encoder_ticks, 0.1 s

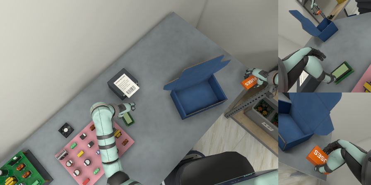R joints 17 60 -7 121 80 -89 47, 445 -309 153, 0 0 -100, 96 28 0, 40, tips 12 9 104, 18 61 105, 4 62 105. L joints 26 34 5 92 109 -120 -16, 468 297 97, 0 -1 -100, -32 95 -1, 62, tips 12 -2 104, 17 -76 105, 4 -76 105. Torso joints 291. Base. Camera 209 301 1096, 32 -9 -94, -27 -96 0
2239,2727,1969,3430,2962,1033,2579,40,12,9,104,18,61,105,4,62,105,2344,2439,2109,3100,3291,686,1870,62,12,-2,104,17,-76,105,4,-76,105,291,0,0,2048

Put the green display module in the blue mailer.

2239,2727,1968,3431,2960,1033,2580,25,14,21,103,18,53,103,4,58,104,2332,2403,2118,3046,3250,694,1776,62,12,-2,104,17,-76,105,4,-76,105,292,0,0,2048
